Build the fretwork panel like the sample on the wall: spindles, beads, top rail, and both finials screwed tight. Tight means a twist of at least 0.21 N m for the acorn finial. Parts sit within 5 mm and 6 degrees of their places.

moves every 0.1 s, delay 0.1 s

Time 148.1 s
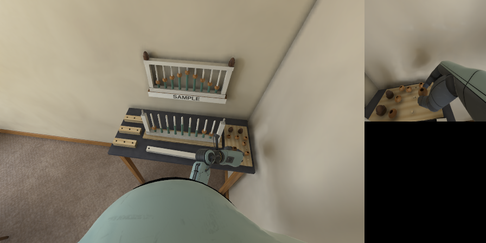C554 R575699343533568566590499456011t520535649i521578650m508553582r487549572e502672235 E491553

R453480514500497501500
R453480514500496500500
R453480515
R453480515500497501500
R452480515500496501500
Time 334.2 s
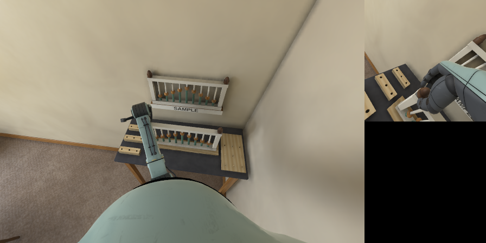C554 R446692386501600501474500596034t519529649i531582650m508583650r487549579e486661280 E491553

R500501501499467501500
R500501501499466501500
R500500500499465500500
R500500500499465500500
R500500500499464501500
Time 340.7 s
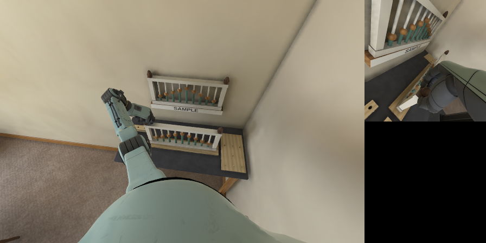C554 R446693386500600500599500511028t519532649i531579650m507578649r487551567e461633306 E491553

R500500500500470499500
R501501500500468499500r500499501
R500501500500466500500t500500501m500501501r500498506
R500501499500463501500m501501501r500497508
R501500499500461501500i500501500r500498508
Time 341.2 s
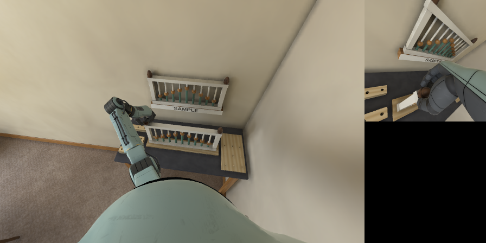C554 R446692386500600499575500567033t519529648i531581650m507582649r487549571e469650292 E491553

R501500500501462500500r500500506
R500500500501463500500r500500504
R500501500500464501500
R500501500500465501500
R500501500500466501500
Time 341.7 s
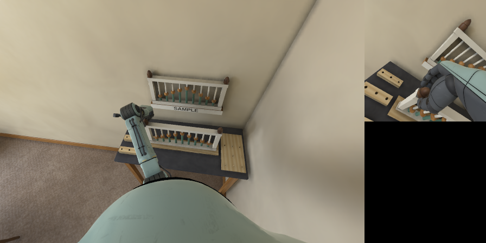C554 R447692386501600500512500599033t519530649i531582650m508582650r487548579e481660281 E491553

R500501501500467501500
R500501501500467501500
R500501500499467501500
R500501500499467501500
R500500500499466501500
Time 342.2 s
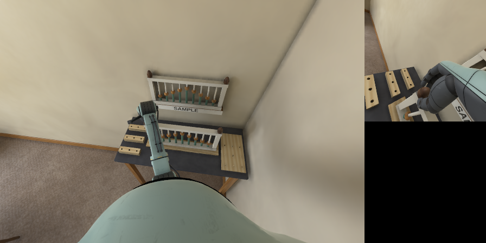C554 R446692386501600501450500587033t519530649i531582650m508582650r487548579e488661282 E491553

R500500501499465500500
R500501500499465500500
R500500500499464501500
R500500500499463501500
R500500500499462500500
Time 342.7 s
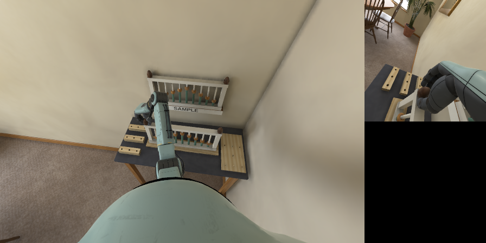C554 R446693386500600501407500536033t519530649i531582650m508582650r487548579e492654294 E491553

R500499500498465500500
R500499501498468500500
R500499500499469500500
R500499500500472500500
R500499500500476500500
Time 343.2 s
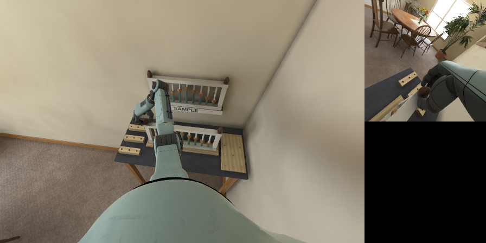C554 R446693386500600500404500473033t519530649i531582650m508582650r487548579e490638313 E491553

R500499500500479500500
R500499500499483500500
R500500500499491500500
hold
hold
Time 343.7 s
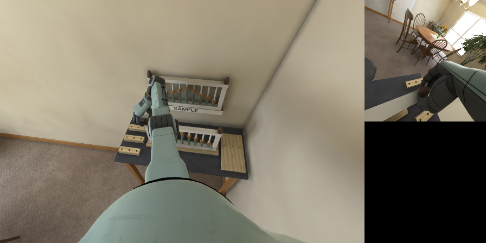C554 R447693386500600499416500446033t519530649i531582650m508582650r487548579e486622324 E491553

R500499500
Rt501504500i500498500m500498500
R500500500500502500500t501506500i500494500m500495500
Rt500506500i500491500
R500500499500501500500t500500499i500496500m500495500
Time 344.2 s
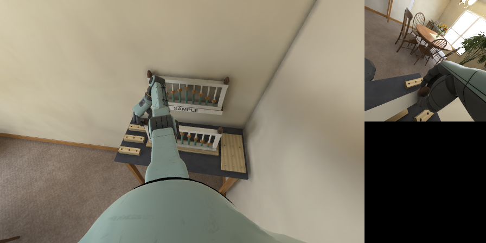C554 R447693386500600500415500447027t519533649i531578650m508579650r487548579e486622323 E491553

R500500499500502500500i500501500m500495500
R500500500500507500500t501505499i499498500m500499500
R500499500500514500500t501512498i499495499m500499499r500500498
R500500500500520500500t501513497i499494498m500498498r500500496
R500500499501524500500t502513497m500497498
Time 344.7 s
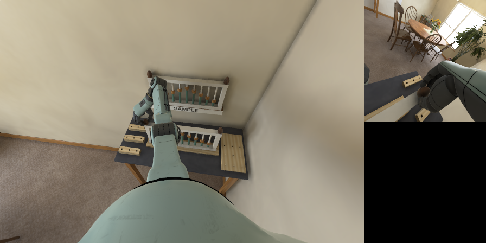C554 R447693386500600500408500461024t518533649i531576650m508576650r487548578e488629319 E491553

R500499499501528500500t502513497i499494498m500496498r500500496
R499499499500531500500t503514497i499492498m499495498r500500497
R499500500500534500500t503516496m499494498r500500497
R499500500500536500500t504517496i499492498r500501497
R499499499501537500500r500501497
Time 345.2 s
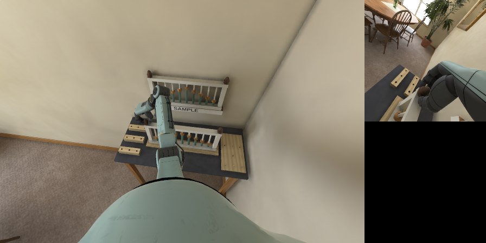C554 R447693386501600499402501519022t518535648i531576650m508576649r487548572e491647304 E491553

R499500500501537500500i499491498r500501497
R498500500501536500500
R498499500501535500500t503516496r500501498
R498500500500535500500
R498500500500534500500
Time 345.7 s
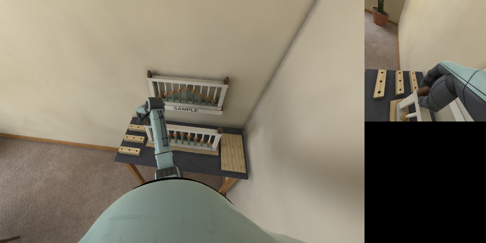C554 R447693386500600499436500577022t518535649i531576650m507576649r487550568e490659287 E491553

R498500500501533500500t504516496r500502499
R498500500501533499500
R498500501500533499500
R498500501500534499500
R498500501500534499500
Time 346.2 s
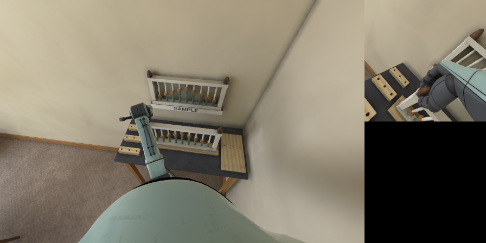C554 R447693386499600499495501600022t518534649i531576650m507576649r487552567e485661280 E491553

R498500501500534499500
R498500501500536499500t505516496
R498500501500538499500
R498500501500538499500
R498500502499539499500
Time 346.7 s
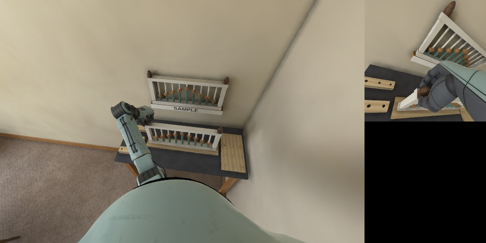C554 R447693386499600500560500580022t518535649i531576650m507576649r487552567e475657285 E491553

R499500502499539499500
R499499502499536499500
R499499502499532499500
R499500502499530499500t506516496i498491497
R499500502499528499500
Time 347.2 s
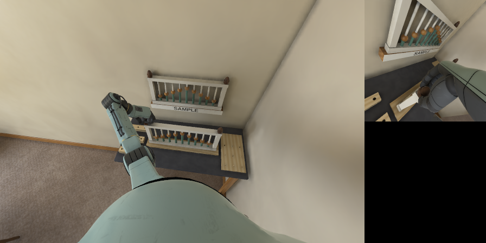C554 R446693386499600500597501524022t518535649i531576650m507576649r487552567e464642299 E491553

R500499502499524500500
R500499502500520500500
R500499502500518500500
R500499501499515500500
R500499501499508500500
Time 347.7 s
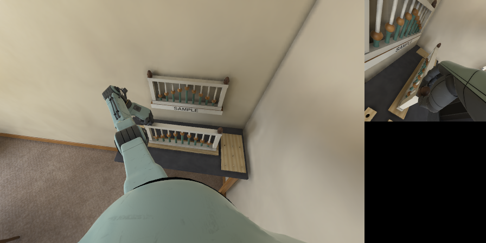C554 R446693386500600501599501483022t519535649i531577650m507576649r487552567e459625312 E491553

hold
hold
R501499501499498500500t503510498i499494498m500497499
R501499502499497500500t500502500i500499500m500499500
R500499502500493500500t500499500i500501500m500501500
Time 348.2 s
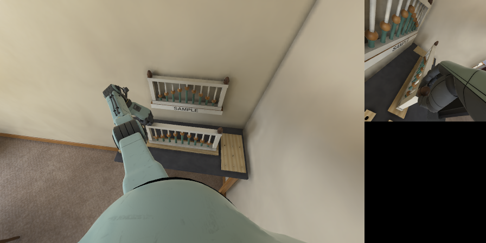C554 R446693386500600500598500480023t519534649i531577650m507576649r487552567e458620314 E491553

R500499502500488500500
R500500501500482499500t500499500m500501500
R500500500500478499500i500501500
R500500499500476500500t500496500i500504500m500503499
R500500499500473500500t500496499m500504499
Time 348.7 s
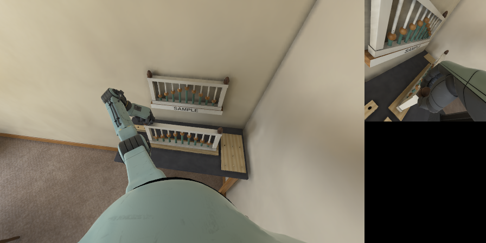C554 R446693386500600500599500510028t519532649i531579650m507579650r487552567e461633306 E491553

R501500499500470500500t500497499
R501500500500468500500t501500500i500501500m500501500r500498503
R500500500501465500500r500497507
R500500499501464500500m501500501r500497508
R501500499500469500500r500499507
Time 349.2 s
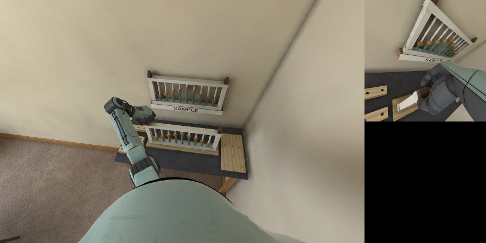C554 R446692386500600500575500566034t519529649i531582650m507582649r487549572e469650292 E491553

R500500500500477500500r500500505
R500500500501488500500r500500504
hold
hold
hold
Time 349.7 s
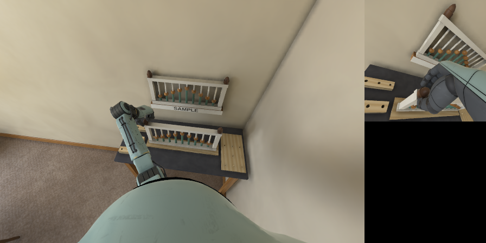C554 R446692386500600501553499585033t519530649i531582650m508582650r487549580e475656285 E491553

hold
hold
R500501500499500500500
hold
hold
hold
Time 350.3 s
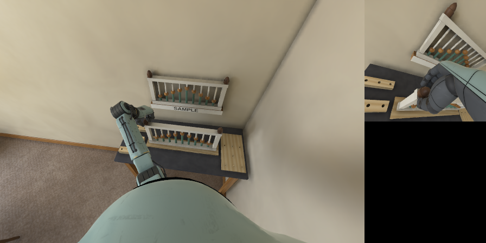C554 R447693386500600500553500585033t519530649i531582650m508582650r487549580e475656285 E491553

R500500500500501500500t500503500i500496500m500497500
R500500500500502500500t500505500i500494500m500494500
Rt500505500i500494500
Rt500499500i500494500m500494500
Rt500505499i499496499m500497499
Rt502518495i498492497m499492496r500500497
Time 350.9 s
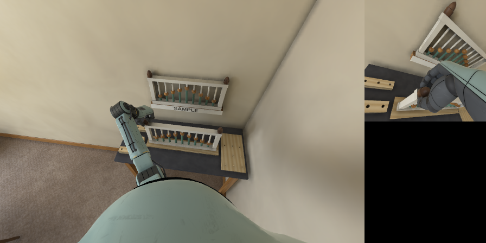C554 R447693386500600500555500584026t519532649i531576651m508577651r487549580e475656285 E491553

R500500499500502500500t503530490i498487495m499487494r500500496
R500499499501504500500t504532489i498485495m499486494
R500499500501508500500m500485494r500500497
R500499500500512500500r500500497
R500498500500513500500i497485495r500500497
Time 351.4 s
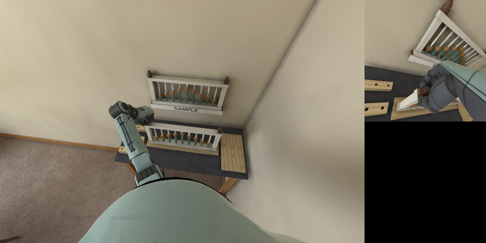C554 R447693385500600500562500578021t519535648i532575650m508576650r487549575e474655286 E491553

R500499501500513500500r500501497
R500499501500514500500r500501497
R500498500500514500500
R500498500500514500500r500501497
R500499500500513500500
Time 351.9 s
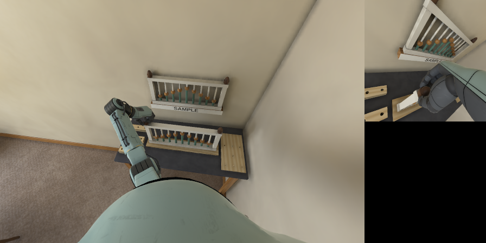C554 R447693385500600501581499559021t519535648i532575650m508576650r487550570e469651291 E491553

R501498500499513500500
R501498500499513500500r500501499
R501499500500511500500
R501498500500508500500
R501498500500504500500
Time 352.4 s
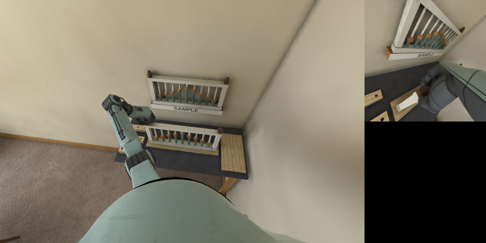C554 R447693385500600500592500539021t519535648i532575650m508576650r487551568e466645296 E491553

hold
hold
R500498500500505500500
R500499500500511500500
R501499500500513500500
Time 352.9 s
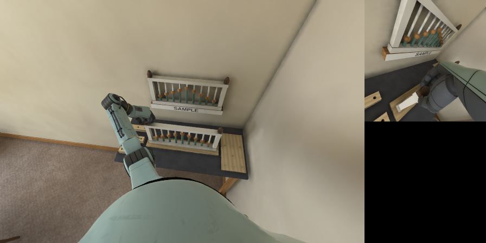C554 R447693385501600500595500532021t519535648i532575650m508576650r487551568e464643298 E491553

R501498500500512501500
hold
R501498500500502500500
Rt506531489
hold
